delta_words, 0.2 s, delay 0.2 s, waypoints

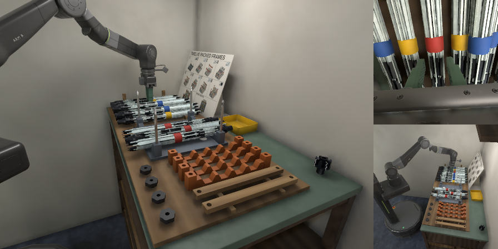R -186 278 1038, 0 100 0, 41 0 -91, 37. Base. Camera 343, 0 37 93, 100 -1 0

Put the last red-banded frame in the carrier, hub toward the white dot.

R down 24 tipaway 0 B500500500
